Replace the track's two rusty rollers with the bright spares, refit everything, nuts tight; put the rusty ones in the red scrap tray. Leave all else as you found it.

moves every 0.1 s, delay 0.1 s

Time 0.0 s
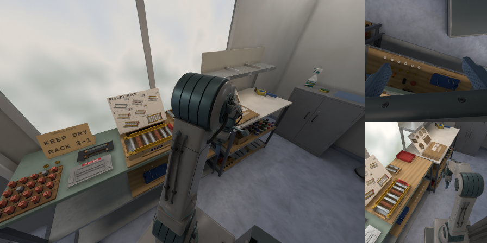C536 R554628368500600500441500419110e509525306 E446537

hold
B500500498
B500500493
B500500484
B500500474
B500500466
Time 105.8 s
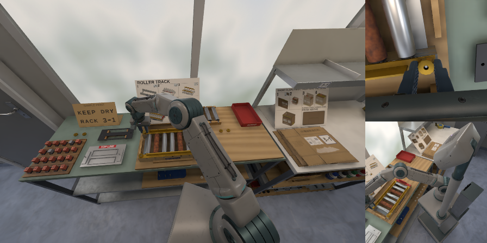C547 R436660376500600500402500478023e503570328 E518548

R501500499499440500500
R501500499499440500500
R501500499499440500500
R501500499500439500500e510509510
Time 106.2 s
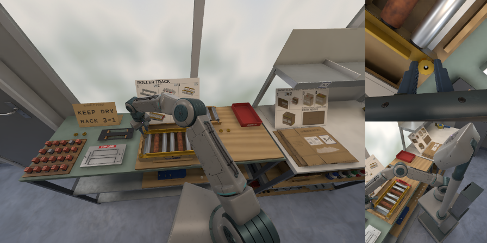C547 R436660377500600500450500413023e506573332 E518548

R501500499500439500500
R501500499499440500500
R501500499499440500500
R501500499500440500500
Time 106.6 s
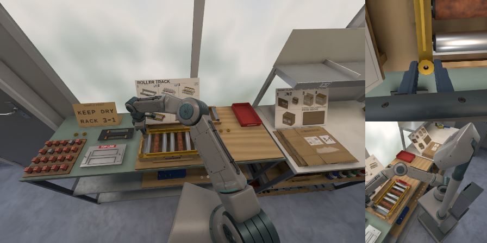C547 R436660377500600500521500402023e509575334 E518548

R501500499500440500500e507510508
R500500499499440500500
R500500499499439500500
R500500499500439500500
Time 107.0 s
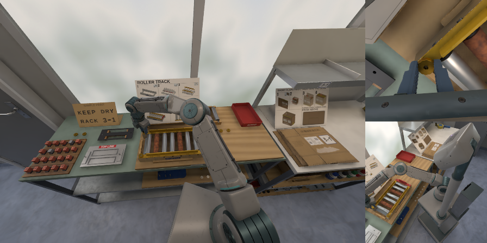C547 R436660376500600500591500459023e512580338 E518548

R500500499500440500500e507512507
R500500500500442500500
R500500500499450500500
R500501500499462500500
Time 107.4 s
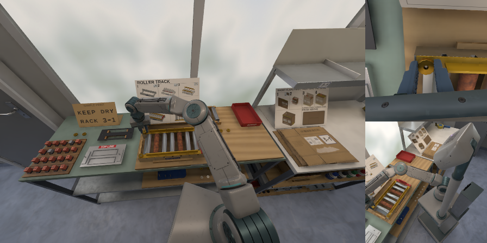C547 R436660376500600500596500529023e514583340 E518548

R500501500500478500500
hold
hold
hold
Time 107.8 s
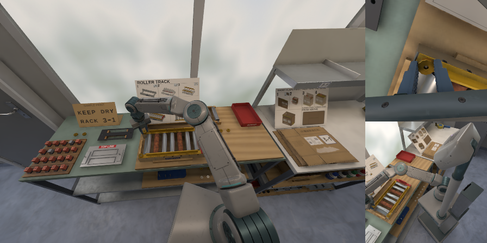C547 R436660377500600500584500553023e515585340 E518548

R500501499500502500510
R500501499500505500508
R500501499500515500500
R500499500500528500500
R500499500500543500500
